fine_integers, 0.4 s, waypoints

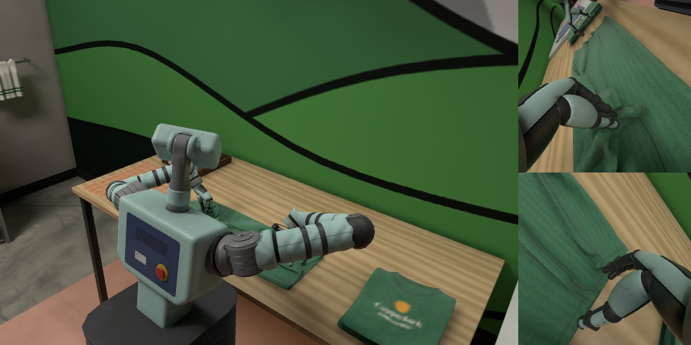R 439 -181 63, -27 0 -96, 96 0 -27, 70, tips 12 -2 104, 18 81 105, 3 80 105. L 448 300 64, 0 -2 -100, -18 98 -2, 0, tips 13 -32 106, 18 -43 106, 7 -43 108. Base. Camera -587 -801 1020, 70 55 -45, 63 -78 3
43910,-18103,6259,-20723,-20766,2878,7040,1245,-236,10440,1808,8088,10547,350,8040,10519,44847,30020,6392,-2871,31251,-316,0,1315,-3224,10630,1818,-4260,10567,746,-4317,10779,0,0,0

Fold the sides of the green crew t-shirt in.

43932,-18107,6270,-20804,-20838,2788,7002,1253,-137,10441,1802,8092,10546,356,8048,10520,44379,31376,8441,-3008,31245,-355,0,1536,-6095,9491,1616,-2730,9905,393,-3120,10140,28,-1,0
